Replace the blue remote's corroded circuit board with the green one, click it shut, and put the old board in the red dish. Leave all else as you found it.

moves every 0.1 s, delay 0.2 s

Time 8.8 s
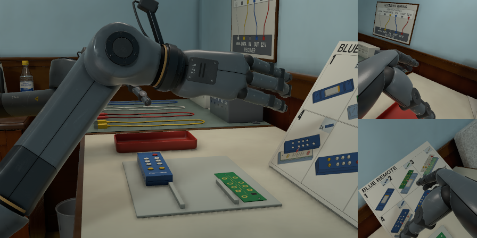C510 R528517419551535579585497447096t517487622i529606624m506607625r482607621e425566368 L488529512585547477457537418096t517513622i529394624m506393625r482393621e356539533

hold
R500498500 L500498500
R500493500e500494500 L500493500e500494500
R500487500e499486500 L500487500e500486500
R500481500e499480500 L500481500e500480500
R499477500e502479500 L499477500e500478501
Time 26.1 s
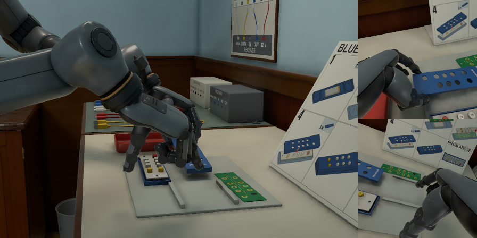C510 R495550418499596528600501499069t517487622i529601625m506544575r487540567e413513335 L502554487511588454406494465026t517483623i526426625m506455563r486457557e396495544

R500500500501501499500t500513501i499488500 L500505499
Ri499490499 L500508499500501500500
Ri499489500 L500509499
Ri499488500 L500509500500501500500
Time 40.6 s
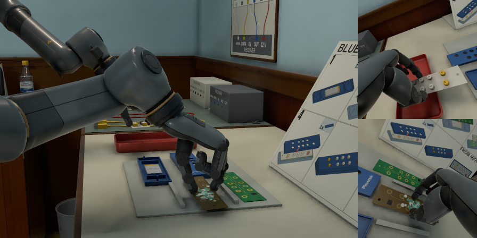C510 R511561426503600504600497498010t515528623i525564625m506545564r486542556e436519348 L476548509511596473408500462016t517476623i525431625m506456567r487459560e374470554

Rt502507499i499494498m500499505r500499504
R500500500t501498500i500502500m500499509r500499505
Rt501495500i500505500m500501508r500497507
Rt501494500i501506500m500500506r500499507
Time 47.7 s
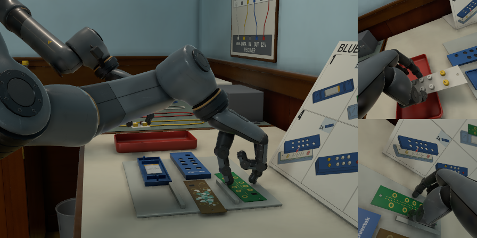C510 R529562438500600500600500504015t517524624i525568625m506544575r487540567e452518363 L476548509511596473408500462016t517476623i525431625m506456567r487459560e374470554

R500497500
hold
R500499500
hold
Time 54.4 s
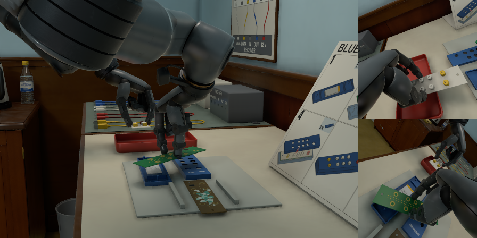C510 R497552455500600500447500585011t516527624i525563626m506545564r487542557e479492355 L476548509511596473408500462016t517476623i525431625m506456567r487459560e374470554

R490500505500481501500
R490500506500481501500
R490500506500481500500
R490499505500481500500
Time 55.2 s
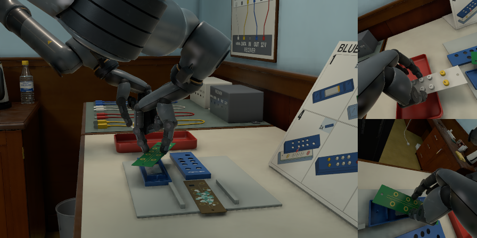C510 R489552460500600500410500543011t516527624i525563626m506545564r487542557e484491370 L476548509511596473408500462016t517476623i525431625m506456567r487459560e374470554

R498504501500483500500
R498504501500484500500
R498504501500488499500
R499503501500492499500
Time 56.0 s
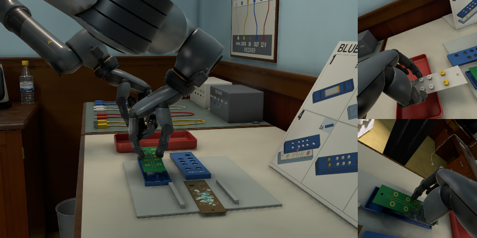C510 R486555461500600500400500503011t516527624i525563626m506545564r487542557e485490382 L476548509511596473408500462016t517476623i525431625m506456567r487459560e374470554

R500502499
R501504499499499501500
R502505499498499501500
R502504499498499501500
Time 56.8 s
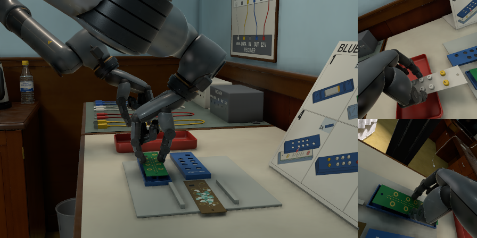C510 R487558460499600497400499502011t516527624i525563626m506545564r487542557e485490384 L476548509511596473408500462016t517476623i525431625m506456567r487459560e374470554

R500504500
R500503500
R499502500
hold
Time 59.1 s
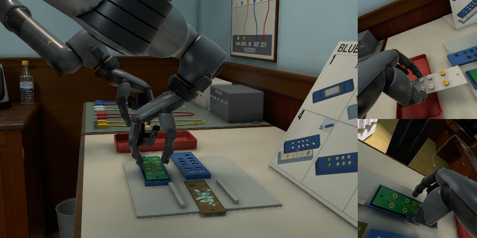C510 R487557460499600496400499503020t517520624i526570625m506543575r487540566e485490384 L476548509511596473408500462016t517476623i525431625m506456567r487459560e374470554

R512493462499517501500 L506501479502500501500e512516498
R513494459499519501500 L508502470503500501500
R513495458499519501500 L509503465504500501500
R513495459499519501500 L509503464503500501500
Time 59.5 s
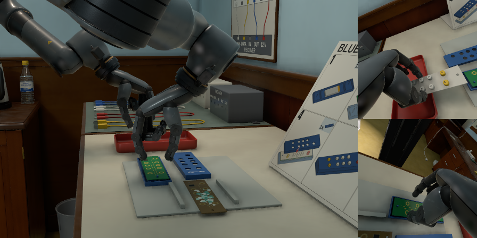C510 R491553448497600496403498522018t517522624i526570625m506543575r487540566e485488368 L477548504511596474408500462016t517476623i525431625m506456567r487459560e376474553

R513495460499519502500 L508503464503500502500
R513495460499519502500t500499500i500502500 L508502464503500502500e527528486
R512496462499519501500t500494500i501506500e485484462 L509502464503501501500
R511496465499519501500 L510503464503501501500
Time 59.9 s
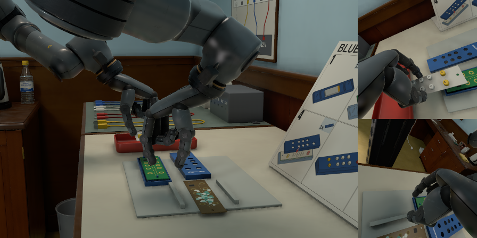C510 R496550430494600496413497550018t517522624i526570625m506543575r487540566e480485348 L481550489509597479408500462016t517476623i525431625m506456567r487459560e385489548

R509497471500519501500 L509503464503500501500
R507499478500519501500 L508503465503500501500
R505500483499519501500 L507504470503501501500e525516479
R505500485499519501500 L506506476503501501500e521511483
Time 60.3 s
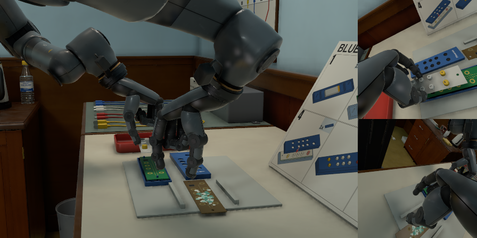C510 R501549415492600497431496572026t517517624i526576625m506543575r487540566e473479333 L484551474507598483407500462016t517476623i525431625m506456567r487459560e397500540

R505500485499519501500 L504508486501500501500e512507488
R504500485499519501500 L501509494
R504500486500519501500 L500508498
R504500486500519501500 L500506500
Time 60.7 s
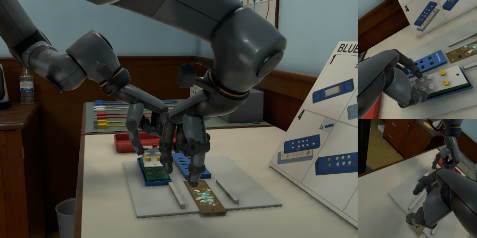C510 R503549407490600499455497589027t517516624i526576625m506543575r487540566e467474325 L487553463505599487407500463016t517476623i525431625m506456567r487459560e405506533

R505500485499519501500
R505500484499519501500
R505500485499519501500
R504500485499519501500
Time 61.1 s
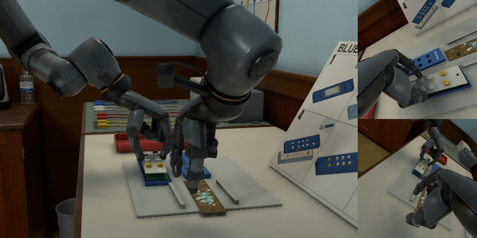C510 R505549401489599501482497598027t517516624i526576625m506543575r487540566e461469319 L487556463505599486407500463016t517476623i525431625m506456567r487459560e405507532

R504500486500519501500
R504500485500519501500
R504500485499519501500
R505501485499519501500
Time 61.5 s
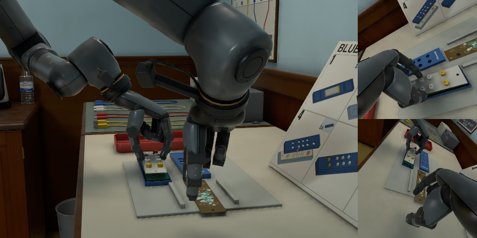C510 R507549395488599503511498599027t517516624i526576625m506543575r487540566e455462315 L487556463505599486407500463016t517476623i525431625m506456567r487459560e405507532

R504501486499518500500
R504500487499517500500
R502500490500513501500
R501500494500508500500
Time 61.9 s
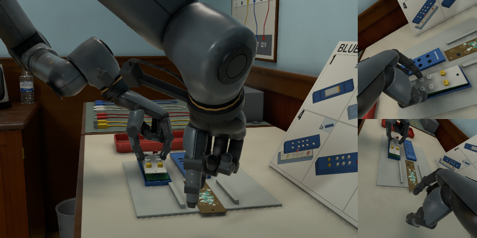C510 R509549388488599506538500593027t517516624i526576625m506543575r487540566e451454312 L487556463505599486407500463016t517476623i525431625m506456567r487459560e405507532

R501500497500504500500
hold
hold
hold
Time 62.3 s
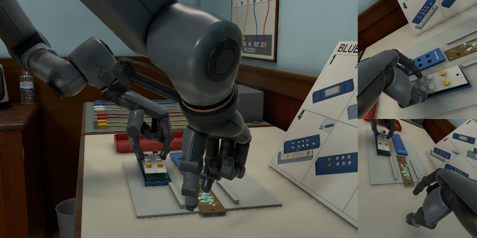C510 R509549385488599507551500586027t517516624i526576625m506543575r487540566e450450312 L487556463505599486407500463016t517476623i525431625m506456567r487459560e405507532

hold
L499501500501499500500
L499502500501498499500
L500503500500498499500
L500503500
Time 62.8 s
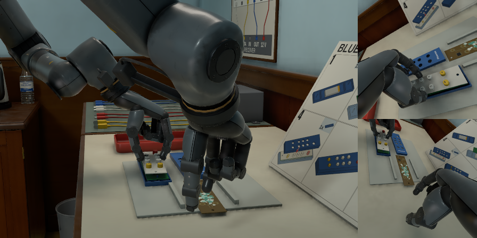C510 R510549385488599507551500586027t517516624i526576625m506543575r487540566e450450312 L487556463505599487408500462016t517476623i525431625m506456567r487459560e405507532

L500502500500499500500
L500503500
L500504500
L500503499t500495499
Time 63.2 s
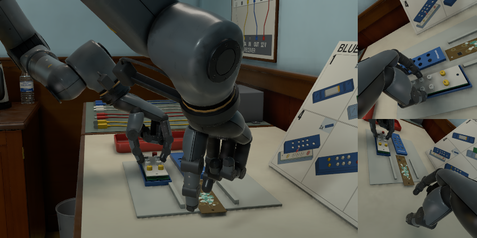C510 R510549385488599507551500586027t517516624i526576625m506543575r487540566e450450312 L487557463506599487408501460016t517476623i525431625m506456567r487459560e405508531

L500502499
L500501500
hold
hold
Lt501497500i500503499
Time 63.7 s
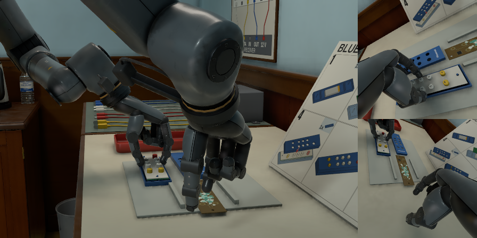C510 R510549385488599507551500586027t517516624i526576625m506543575r487540566e450450312 L487558463506599487408501460017t517476623i526431625m506456567r487459560e404508530

Lt500499500i500501500
Lt500501500i500499500
Lt500502500i500498500
Lt500503500i500498500
Lt500503500i500497500
Lt500507500i501493500m500500503r500501503
Lm500500505r500501505
Lt500504500i500497500m500500506r500501505
Lt500501500m500500505r500500504
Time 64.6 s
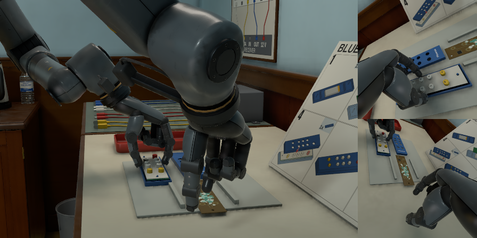C510 R510549385488599507551500586027t517516624i526576625m506543575r487540566e450451312 L487559463506599487408500460025t516482623i526425625m506456568r487459561e404508530

L500499500
L500497500
L501494501
L504491502
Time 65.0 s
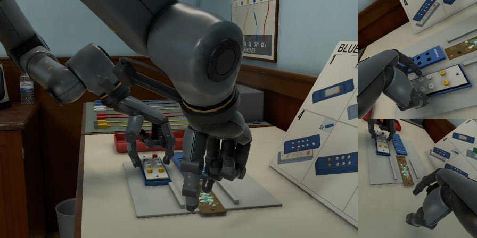C510 R510549385488599507551500586027t517516624i526576625m506543575r487540566e450450312 L487558463506599487408500460028t516484623i526424625m506456574r487460566e404508530

L511489504501501500500t500505500i500495500
L521489508t501507500i501493500e516492503
L529493511501502501500t500506500
L534498513502503502500t500503500
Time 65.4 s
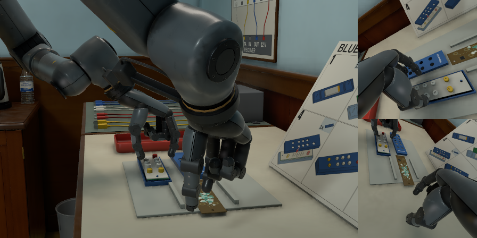C510 R509549385488599507551500586027t517516624i526576625m506543575r487540566e450450312 L490555464506599488408501461031t516486623i526421625m506456574r487460566e406507531

L531503512502503501500
L522507509
L513508505
L505507502500500500500
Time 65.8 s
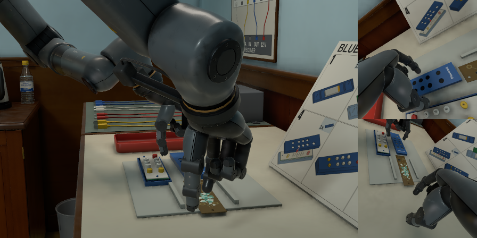C510 R510549385488599507551500586027t517516624i526576625m506543575r487540566e450450312 L504555469504599490407500464038t517490623i527417625m506456574r487460566e414504531

L501504501
hold
L500501500
hold
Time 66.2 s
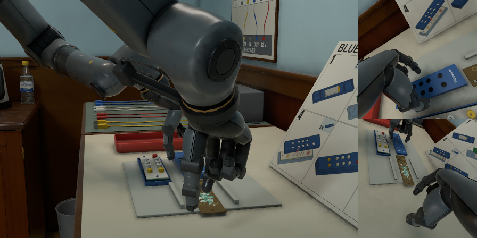C510 R510549385488599507551500586027t517516624i526576625m506543575r487540566e450450312 L506557470504599490407500464038t517490623i527417625m506456574r487460566e416504530

hold
L500501500
L500502500
L500504500
L499506500500499500500
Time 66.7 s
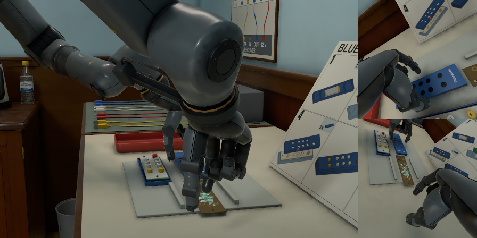C510 R510549385488599507551500586027t517516624i526576625m506543575r487540566e450450312 L506557470504599490407500464038t517490623i527417625m506456574r487460566e416504530

L499506500
L500506500
L500506500
L500505500
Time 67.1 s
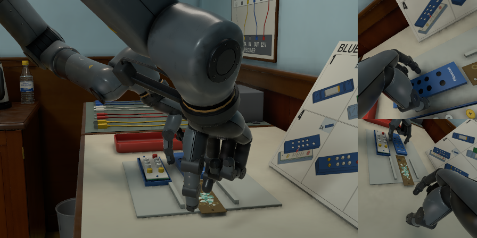C510 R510549385488599507551500586027t517516624i526576625m506543575r487540566e450450312 L506560470504599490407500463038t517490623i527417625m506456574r487460566e415505529

L500503500
L500503500
Lt501496500i500503500
Lt500491500i499508500
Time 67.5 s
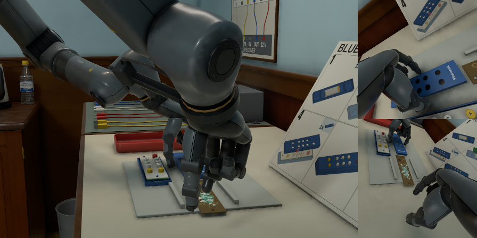C510 R510549385488599507551500586027t517516624i526576625m506543575r487540566e450450312 L506561470504599490407500463038t516491623i527417625m506456574r487460566e415505528

Lt501487500i499512500
Lt501488500i499512500
Lt501489500i500506500
Lt501497500i500505499
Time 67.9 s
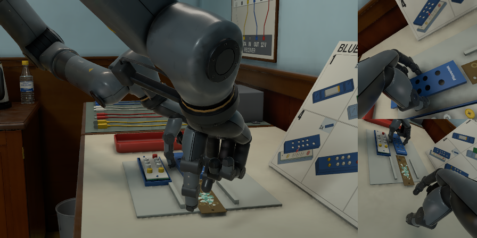C510 R509549385488599507551500586027t517516624i526576625m506543575r487540566e450451312 L506561470504599490407500463031t516487624i526424625m506456574r487460566e415505528

Lt502488498i499514496m500500498r500500498
Lt502479496i498522494m500500497r500500497
Lt502476496i498522494
Lt502473495i498522494m500500497r500500497
Lt503474496i498522494m500500497r500500497
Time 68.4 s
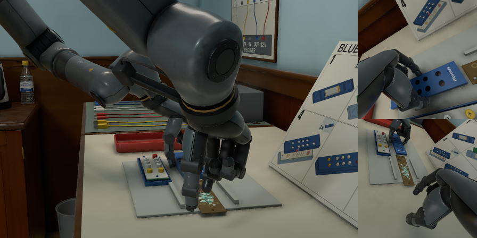C510 R509549385488599507551500586027t517516624i526576625m506543575r487540566e450451312 L506561470504599490407500463029t516487623i526427625m506456573r487459565e415505528

Lm500500497
Lm500500497r500500497
hold
L500502502m500500497r500499497
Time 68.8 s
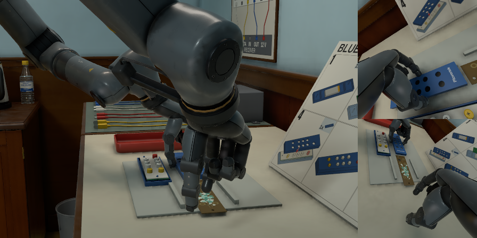C510 R509549385488599507551500586027t517516624i526576625m506543575r487540566e450450312 L506561469504599490407500463029t515487623i526427625m506456569r487459561e415506528

L500500502
L500497502e502497503
L500493501i498523493m500499498r500499499
L499487500500500500500
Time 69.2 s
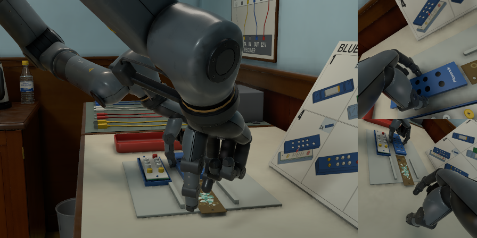C510 R510549385488599507551500586027t517516624i526576625m506543575r487540566e450451312 L506561470504599490407500463028t515486623i526427625m506456566r487459558e415506528

L497483499
L491483497t506475495r500499499
L484485496
L475491494500502500500
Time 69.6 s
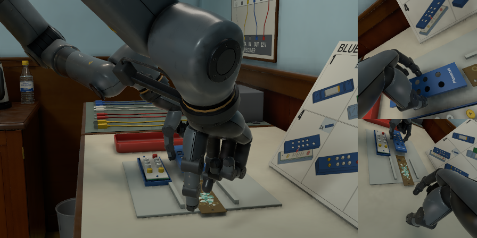C510 R510549385488599507550500586027t517516624i526576625m506543575r487540566e450450312 L505556470504599490407500463029t514486623i526427625m506455564r487458557e416504530

L468496492e483499508
L469501492500502500500
L476503494
L485505496
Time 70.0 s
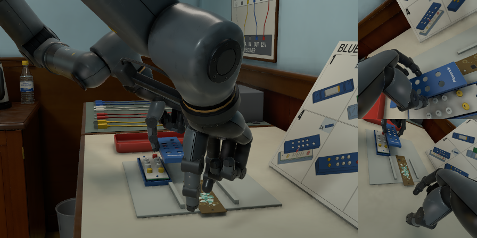C510 R510549385488599507550500586027t517516624i526576625m506543575r487540566e450450312 L495552467504599490406500465029t515486623i526427625m506455564r486457556e410504533

L494504498
L498503499
L499501500
hold
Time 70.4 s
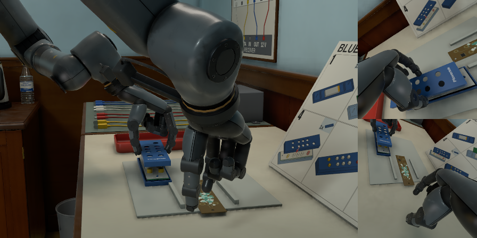C510 R510549385488599507551500586027t517516624i526576625m506543575r487540566e450450312 L488554466504599490406500466029t515486623i526427625m506455564r486457556e406505533

hold
L500500498
L501501496
L501502493
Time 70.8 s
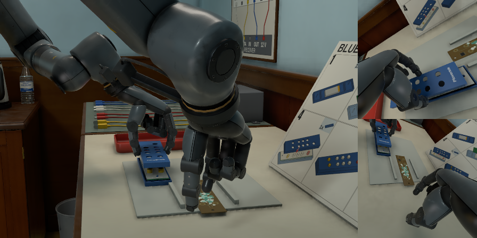C510 R510549385488599507551500586027t517516624i526576625m506543575r487540566e450450312 L488554466504599490406500466029t515486623i526427625m506455564r486457556e406505533

L500503490499499500500
L500504490
L500505493500499500500
L500506496
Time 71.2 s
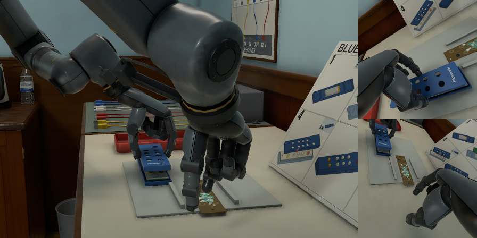C510 R510549385488599507551500586027t517516624i526576625m506543575r487540566e450450312 L488555462504599489406500465029t515486623i526427625m506455564r486457556e407506531

L500506498
L500505499
L500504500
L500503500
